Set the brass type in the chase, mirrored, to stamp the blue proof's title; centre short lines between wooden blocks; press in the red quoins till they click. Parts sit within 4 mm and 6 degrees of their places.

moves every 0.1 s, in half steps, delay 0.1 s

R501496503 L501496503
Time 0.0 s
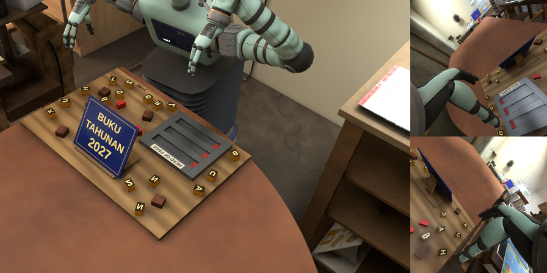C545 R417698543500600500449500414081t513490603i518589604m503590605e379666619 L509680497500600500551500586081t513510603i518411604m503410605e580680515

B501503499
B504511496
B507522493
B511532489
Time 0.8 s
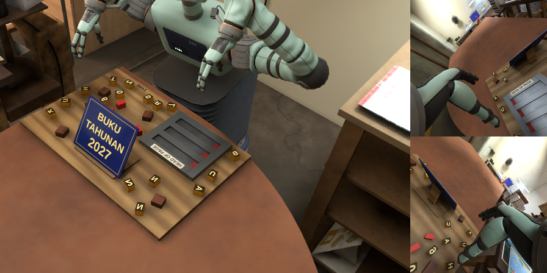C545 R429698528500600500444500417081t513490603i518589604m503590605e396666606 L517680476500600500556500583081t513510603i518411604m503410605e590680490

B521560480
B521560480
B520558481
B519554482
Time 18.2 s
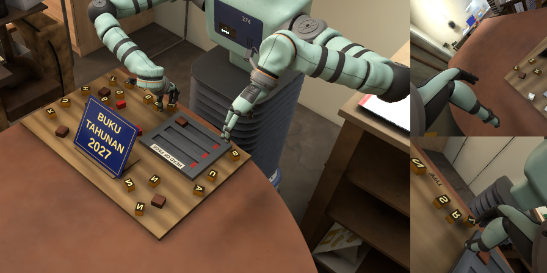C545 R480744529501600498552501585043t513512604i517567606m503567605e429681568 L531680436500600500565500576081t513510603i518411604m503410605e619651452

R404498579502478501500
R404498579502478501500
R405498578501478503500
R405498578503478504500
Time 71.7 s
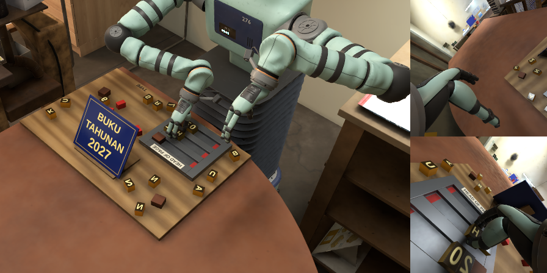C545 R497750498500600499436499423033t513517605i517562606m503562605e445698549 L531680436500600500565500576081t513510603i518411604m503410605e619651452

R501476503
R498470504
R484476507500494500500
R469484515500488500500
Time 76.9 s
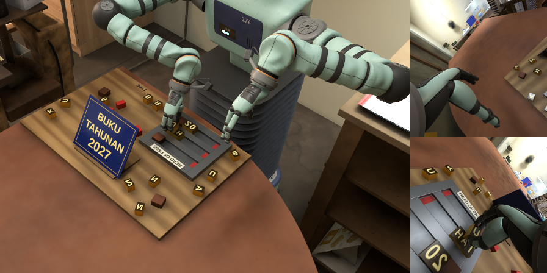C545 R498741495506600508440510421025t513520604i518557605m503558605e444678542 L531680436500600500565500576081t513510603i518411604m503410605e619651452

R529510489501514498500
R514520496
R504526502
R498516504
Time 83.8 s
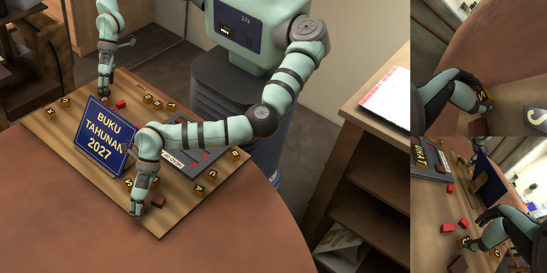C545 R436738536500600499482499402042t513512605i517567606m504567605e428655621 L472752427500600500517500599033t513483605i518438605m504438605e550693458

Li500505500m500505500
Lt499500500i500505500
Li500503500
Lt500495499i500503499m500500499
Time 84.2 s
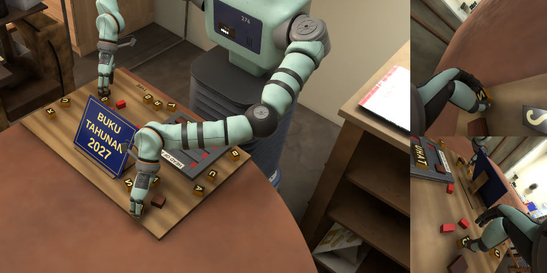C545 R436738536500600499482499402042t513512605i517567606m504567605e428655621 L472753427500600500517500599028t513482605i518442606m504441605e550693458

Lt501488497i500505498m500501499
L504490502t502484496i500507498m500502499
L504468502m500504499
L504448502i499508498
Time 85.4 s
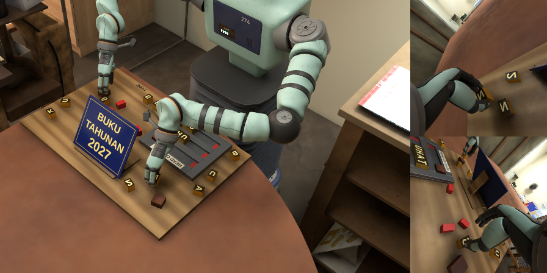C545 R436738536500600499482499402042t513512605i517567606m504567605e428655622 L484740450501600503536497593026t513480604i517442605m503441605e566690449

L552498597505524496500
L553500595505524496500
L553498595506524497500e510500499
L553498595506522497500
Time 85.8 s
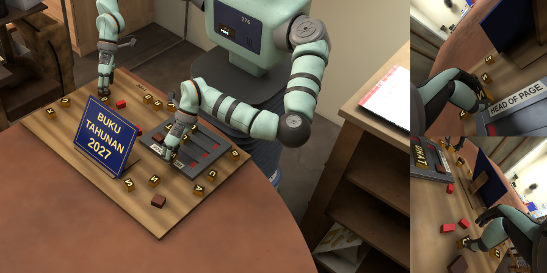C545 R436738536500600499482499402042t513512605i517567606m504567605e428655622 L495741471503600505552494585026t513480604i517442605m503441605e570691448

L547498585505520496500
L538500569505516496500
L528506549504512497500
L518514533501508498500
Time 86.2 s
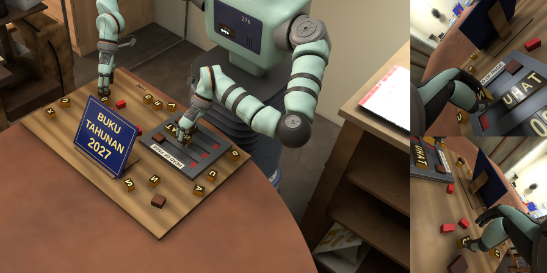C545 R436738536500600499482499402042t513512605i517567606m504567605e428655621 L504741487506600507563491577026t513480604i517442605m503441605e569693449

L510522515501504498500
L504526505
L504516502
hold
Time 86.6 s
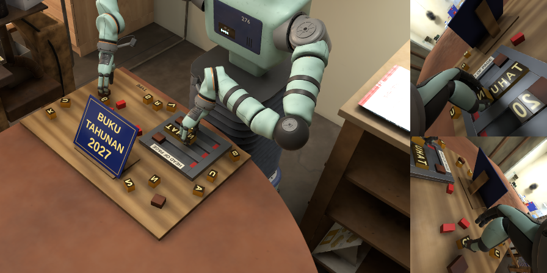C545 R436738536500600499482499402042t513512605i517567606m504567605e428655621 L506746490507599508565490575026t513480604i517442605m503441605e570697450

hold
hold
L499500502498500499500
L498506504496502498500
L498506504496502498500
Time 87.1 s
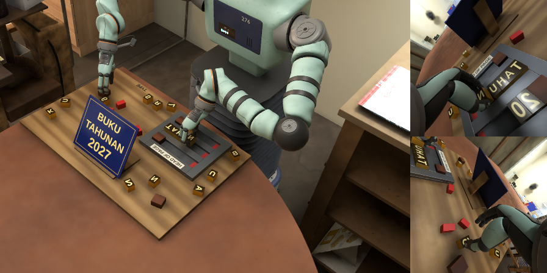C545 R436738536500600499482499402042t513512605i517567606m504567605e428655621 L506747491508599507565490575026t513480604i517442605m503441605e569697451

L498502499
L500500500496500503500
L503502504492500507500
L503506506490500510500
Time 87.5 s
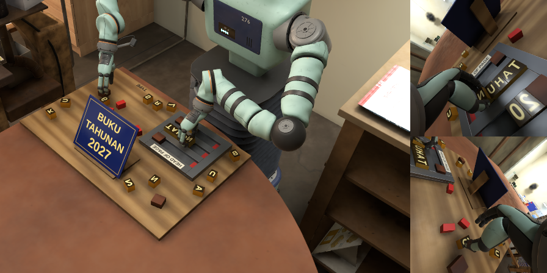C545 R436738536500600499482499402042t513512605i517567606m504567605e428655621 L505749491506600503566494575026t513480604i517442605m503441605e568699452

L503506506491500509500
L503502506494500506500
hold
L501498503499500502500
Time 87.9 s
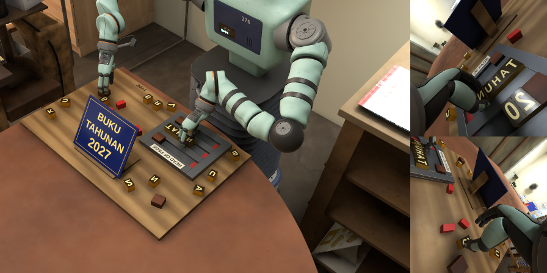C545 R436738536500600499482499402042t513512605i517567606m504567605e428655621 L505750492501600498566500575026t513480604i517442605m503441605e568701453

hold
hold
L502498501t501492499i500506499m500503499
L502500501t500498500i500501500m500501500
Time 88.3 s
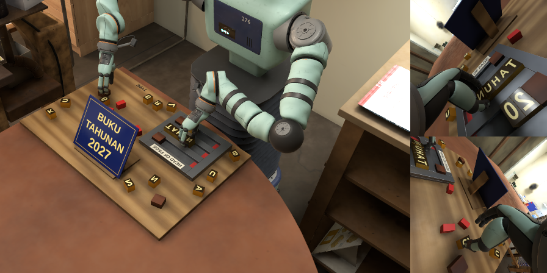C545 R436738536500600499482499402042t513512605i517567606m504567605e428655621 L505750492501600498566501575026t513480604i517442605m503441605e568701453

Lt500501500i500499500m500499500
L502496501t500501500i500498500m500498500
Lt500502500i500498500m500497500
L502494501i500498500
L502488501
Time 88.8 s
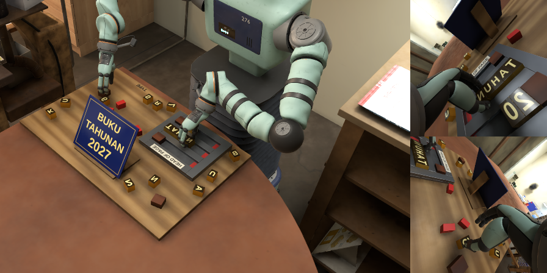C545 R436738536500600499482499402042t513512605i517567606m504567605e428655621 L505750492501600498566501575031t512482604i517439605m503439605e568701453

L502484501i500498500m500499500
L502476501m500499500
L501470498t500501500
L492476489500502500500
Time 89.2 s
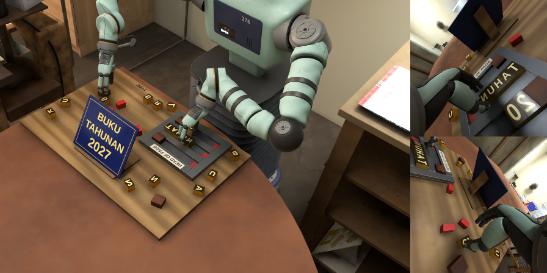C545 R436738536500600499482499402042t513512605i517567606m504567605e428655621 L505746492501600498566501575033t512483604i517438605m503437605e567699452

L481484476503504504500
L465490460506508506500
L451494443508510507500
L440496430509512509500
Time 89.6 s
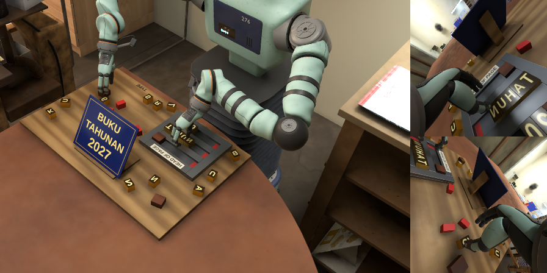C545 R436738536500600499482499402042t513512605i517567606m504567605e428655621 L497744483498600502570500572034t512483604i517437605m503437605e570696450

L431496423509516512500e515478490
L428496419509516512500
L427496417510516510500
L426498418510516510500
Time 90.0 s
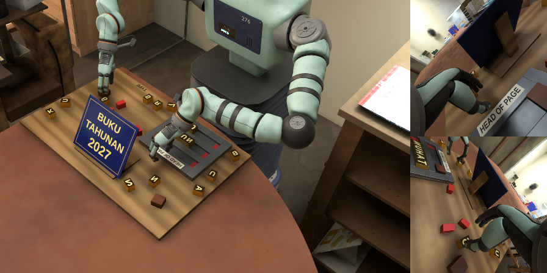C545 R436738536500600499482499402042t513512605i517567606m504567605e428655621 L480744466492599510578500563034t512483604i517437605m503437605e571691448

L427496421510514510500
L438500430510512508500
L451506443508510507500
L467516461505506507500
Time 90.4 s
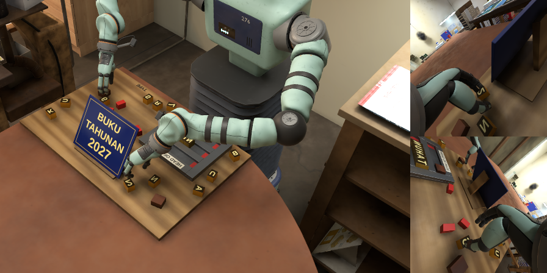C545 R436738536500600499482499402042t513512605i517567606m504567605e428655621 L466745450489598519584499555034t512483604i517437605m503437605e564691450

L479524477503504506500
L492518489
hold
L502498501
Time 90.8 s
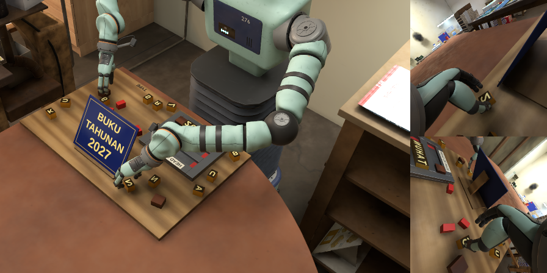C545 R436738536500600499482499402042t513512605i517567606m504567605e428655622 L463748447487597521585500553034t512483604i517437605m503437605e562693452

hold
L502500501t500497500i500503500m500503500
L502512501501500498500t500495500i500505500m500505500
L502522501i500505500m500505500
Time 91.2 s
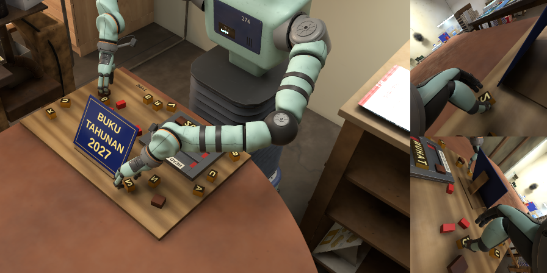C545 R436738536500600499482499402042t513512605i517567606m504567605e428655621 L463750447487597521585500553030t512482604i517440605m503439605e561694452

L503516499t500496500i500505500m500505500
L504504502t500496500i500505500m500505500
Lt500496500i500505500m500505500
Lt500496500i500506500m500505500
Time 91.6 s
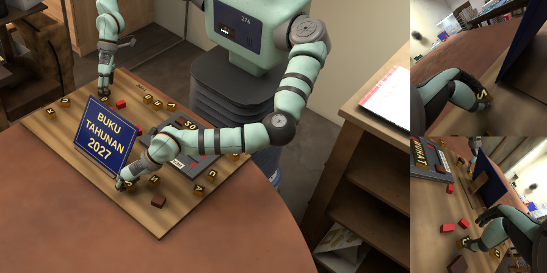C545 R436738536500600499482499402042t513512605i517567606m504567605e428655621 L463752447487597521585499553020t512478605i517445606m503445606e561695453

L502498501t500498499i500502499m500501499
Lt501493498i500504498m500502499
Lt501487496i500507497m500503498
L503490499t501486496
L503470499i500508498m500504499
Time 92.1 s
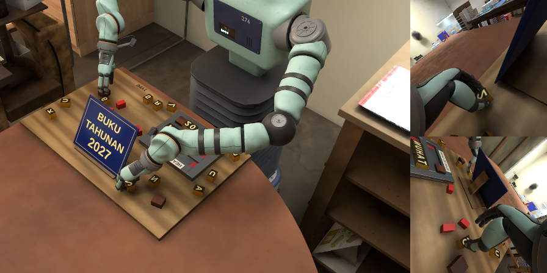C545 R436738536500600499482499402042t513512605i517567606m504567605e428655621 L463753447487597521585499553018t513477604i518446605m503446605e561695453

L506448501500502500500e503470486
L523442504500514500500e521464479
L546452507500530500500m501505498
L578470508500552500500
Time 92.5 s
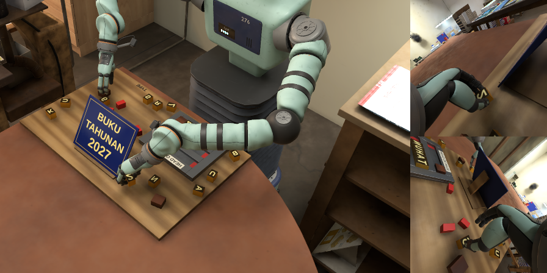C545 R436738536500600499482499402042t513512605i517567606m504567605e428655622 L466743447489597521588500547018t512476604i518446605m503446605e567688448

L606488510500570500500
L610494512502574501500
L599500511502568501500
L575518509502552501500
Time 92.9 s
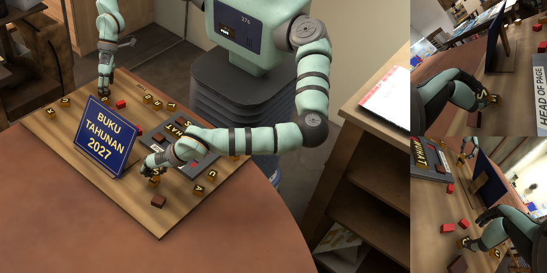C545 R436737536500600499482499402042t513512605i517567606m504567605e428655622 L487741450500597523600500499018t512476604i518447605m504446605e584688445

L548538508503534499500
L523542504501516498500
L509532500
L504516502500502500500
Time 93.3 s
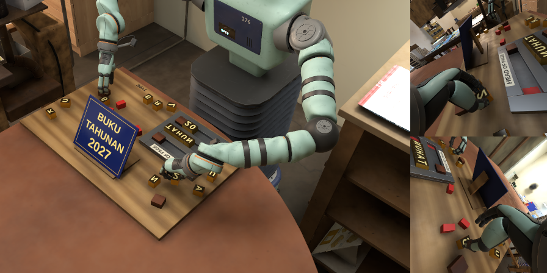C545 R436738536500600499482499402042t513512605i517567606m504567605e428655622 L496749451505597523598500478018t512476604i518447605m504446605e587693447

hold
hold
Lt503487497
hold
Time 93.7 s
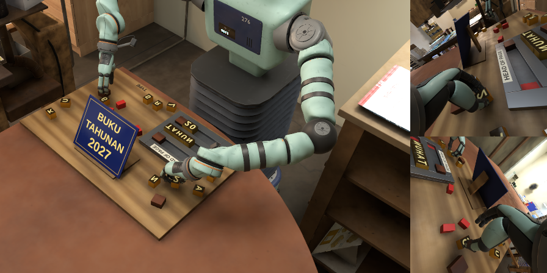C545 R436737536500600499482499402042t513512605i517567606m504567605e428655622 L496750451505597524597500477018t512476604i518447605m504446605e586694447

L502502501
L502506501
L502506501
L500506500500498500500
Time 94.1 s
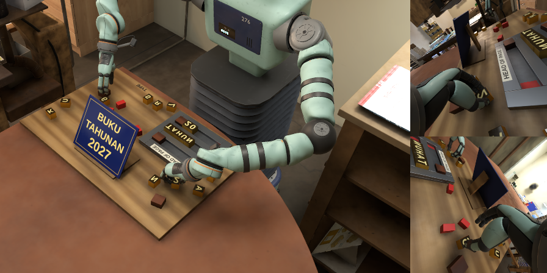C545 R436738536500600499482499402042t513512605i517567606m504567605e428655622 L496752451505597524597500477018t514476604i518446605m504446605e586695447

L502506501
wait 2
L502502501t500489497m500504499
L502504501t500496499i500503499m500502499
Lt500501500i500499500m500499500
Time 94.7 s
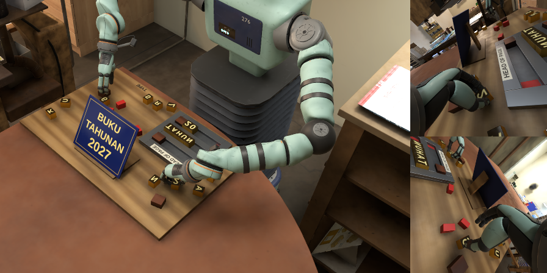C545 R436738536500600499482499402042t513512605i517567606m504567605e428655621 L496753451505597524598500478018t514476604i518446605m504446605e586695448

L502502501t500501500
Lt500501500i500498500m500498500
L502496501t500502500i500497500m500497500
L504488502t500504500i500495500m500495500
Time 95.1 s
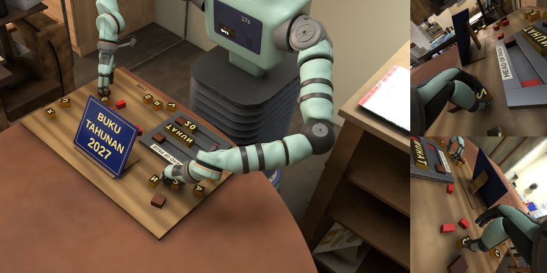C545 R436738536500600500482499402042t513512605i517567606m504567605e428655621 L496753451505597524598500478021t514478604i518444605m504445605e586696448

L503482504t500510500i500490500m500490500
L501476503t499509500i500491500m500490500
L507470499497502501500
L540468490486510504500
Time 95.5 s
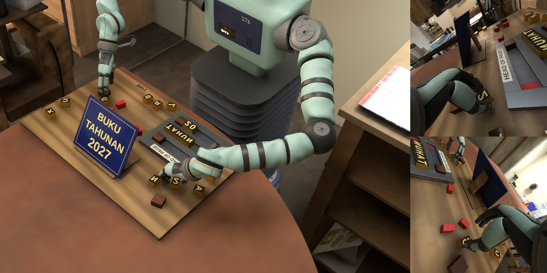C545 R436737536500600499482499402042t513512605i517567606m504567605e428655622 L496750451505597523598500478039t513486605i518435605m504435605e587693447

L572474480473516508500
L582496479470516509500
R504496502502500501500 L571516482476514507500
L542514491486510504500
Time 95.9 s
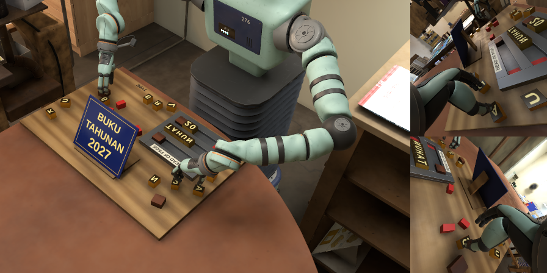C545 R436737536500600500482500402042t513512605i517567606m504567605e428655621 L512748446501600502594500467043t513488604i518434605m504433605e603689447

L513504498495504502500
hold
hold
R502496501
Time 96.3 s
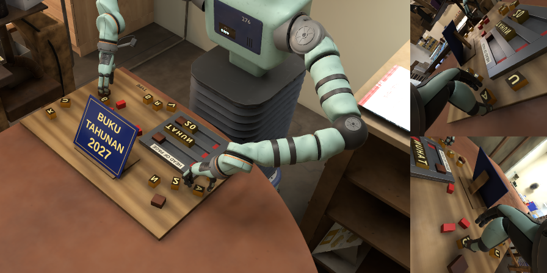C545 R436738536500600500482500402042t513512605i517567606m504567605e428655621 L514749445500600500594500465043t513488604i518434605m504433605e605690448

hold
L501504503t500494500i500505500m500505500
L498516504
L499516502502498501500i500505500
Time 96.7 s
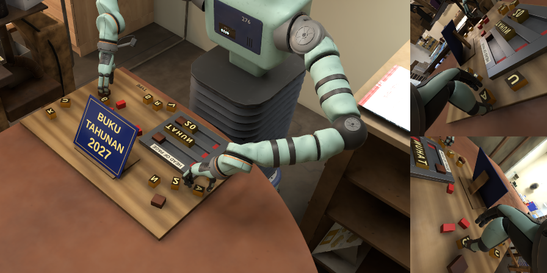C545 R436737536500600500482500402042t513512605i517567606m504567605e428655621 L513751445500600500594500465036t513485605i518437605m504436605e604691448

L501506503t500495500i500505500m500505500
L501500503500500500500t500496500i500505500m500505500
Lt500496500i500505500
Lt500501500i500501500m500505500
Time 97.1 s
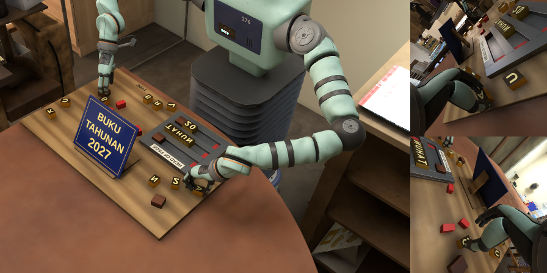C545 R436737536500600500482500402042t513512605i517567606m504567605e428655621 L513752446500600500594500466028t513481605i518441606m504441605e604692448

Lt500497499i499502499m500500499
Lt501491498i499505498m500501499
L502496501t501485497i499508498m500502499
L502482501t501485497i500509498m500504499
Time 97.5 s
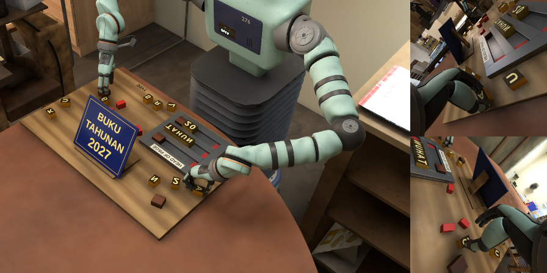C545 R436737536500600500482500402042t513512605i517567606m504567605e428655621 L513752446500600500594500466026t513480604i517442605m504441605e604692448

L502458501t501487497
L501446507500506500500i500510498m500505499
L501446514500518500500
L500460525499534497500
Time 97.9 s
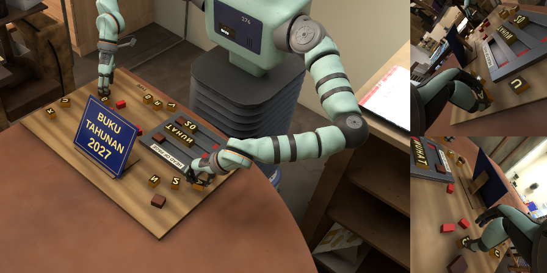C545 R436737536500600500482500402042t513512605i517567606m504567605e428655621 L513743447500600500592500460026t513480604i518442605m504441605e605687447

L498480538499550497500
L498494549499564497500
L498498558496576498500
L499498564495582497500
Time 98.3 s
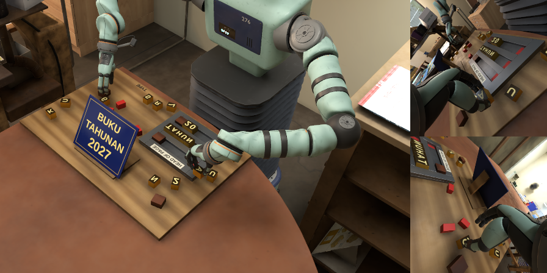C545 R436737536500600500482500402042t513512605i517567606m504567605e428655621 L513741457502600498563497422026t513480604i518442605m504442605e596688446

L499498564495584497500
L499498564496584498500
L499498564496584498500
L499498564496584500500
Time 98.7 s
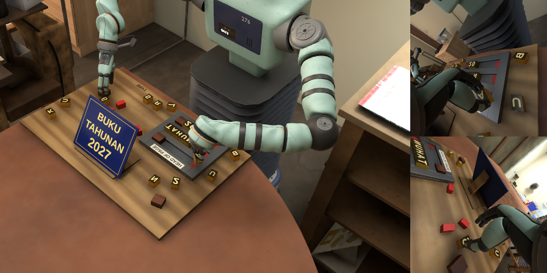C545 R436737536500600500482500402042t513512605i517567606m504567605e428655621 L512741471500600494503494400026t513480604i518442605m504442605e582690446

L499496564496582500500
L499496559496576500500
L500496550497564501500
L499500538497548501500
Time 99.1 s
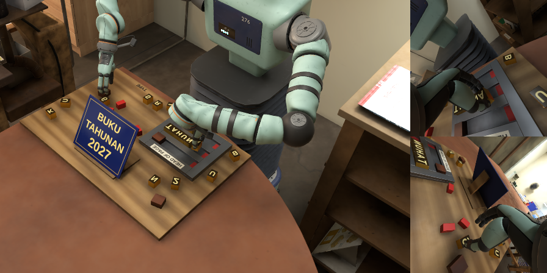C545 R436737536500600500482500402042t513512605i517567606m504567605e428655621 L511741483495600492448491415026t513480604i518442605m504442605e568689448

L500508525497532501500
L502518513500518500500
L504524505
L504520502
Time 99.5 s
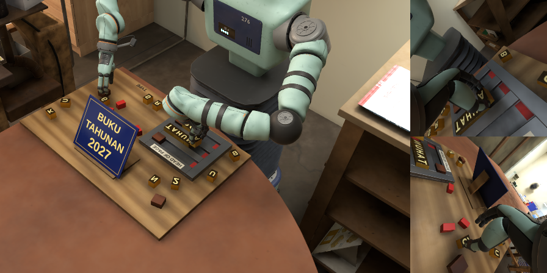C545 R436738536500600500482500402042t513512605i517567606m504567605e428655621 L511745487494600492435490425026t513480604i518442605m504442605e564692450

L502510501499500502500
hold
hold
hold
L502498501
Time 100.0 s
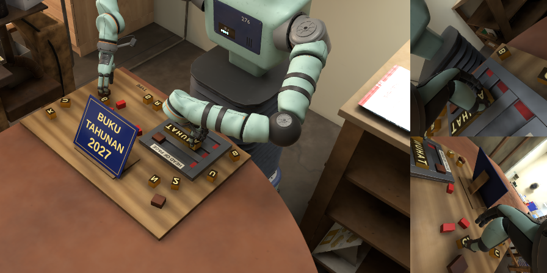C545 R436737536500600500482500402042t513512605i517567606m504567605e428655621 L511747487493599492435490425026t513480604i518442605m504442605e564693451

L502502501500498500500
L501502503
L503500504
L503502504504500497500
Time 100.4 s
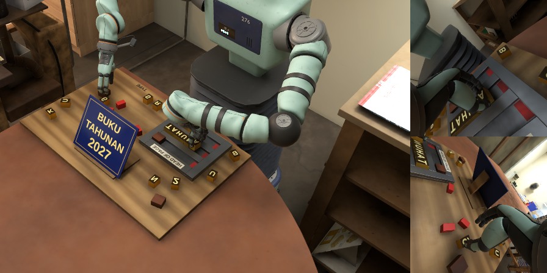C545 R436737536500600500482500402042t513512605i517567606m504567605e428655621 L511748487493599492436490424026t513480604i518442605m504442605e564694451

L500504500508500493500
L496506498511500492500
L496504498510500494500
L500502500506500494500
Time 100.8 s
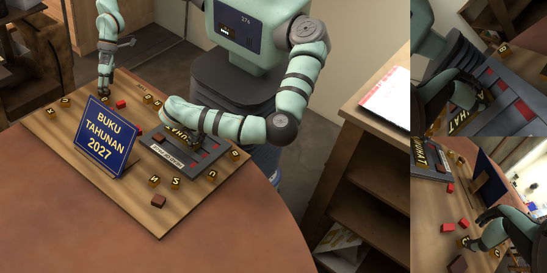C545 R436738536500600500482500402042t513512605i517567606m504567605e428655621 L510750487499600500435499424026t513480604i518443605m504442605e562695452

L502500501
hold
L502496501
hold
Lt500491498i500506499m500503499
L502498501t500498500i500501500m500501500
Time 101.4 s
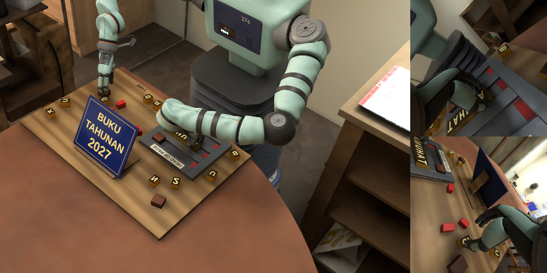C545 R436737536500600500482500402042t513512605i517567606m504567605e428655621 L510750487500600500435500424026t513480604i518443605m504442605e561695453

Lt500501500i500499500m500499500
L502498501t500502500i500499500m500498500
Lt500502500i500498500m500498500
L503496499t500502500i500497500m500497500
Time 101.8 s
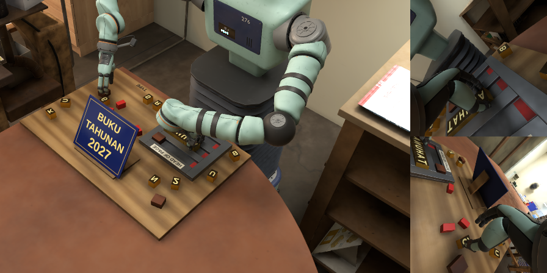C545 R436737536500600500482500402042t513512605i517567606m504567605e428655621 L510750487500600500435500424029t513482605i518441606m504440605e561695453

L503494499t500506500i500493500m500493500
L502488501i500493500
L504482502t500504500
L504474500
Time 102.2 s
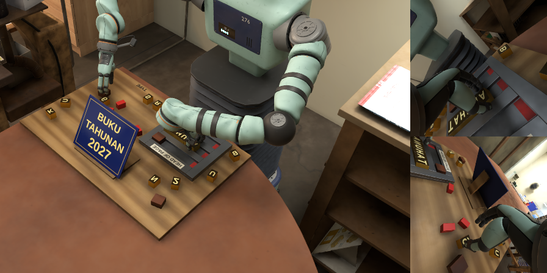C545 R436737536500600500482500402042t513512605i517567606m504567605e428655621 L510748487500600500435500424041t513487605i518434606m504434605e561693452

L500472496502498501500
L494480481502492501500
L490488465500486500500
L482494442500476500500
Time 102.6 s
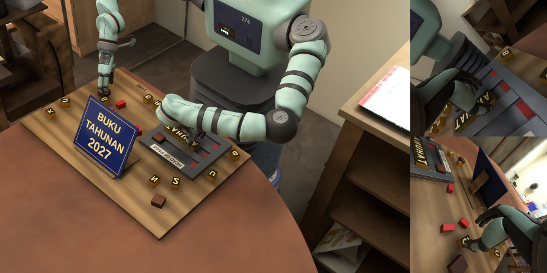C545 R436737536500600500482500402042t513512605i517567606m504567605e428655621 L508744483500600500440500420043t513488605i518433606m504433605e561690451

L474498419500468500500
L467498402500462500500
L465498398497460501500
L471500411497466501500
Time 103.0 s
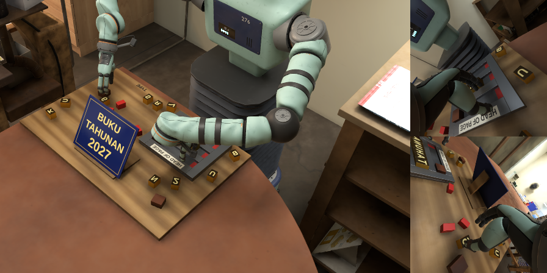C545 R436737536500600500482500402042t513512605i517567606m504567605e428655621 L502744466500600501461501408043t513488605i518433606m504433605e560688451

L478508428497472501500
L484520450497480501500
L490524472499488502500
hold
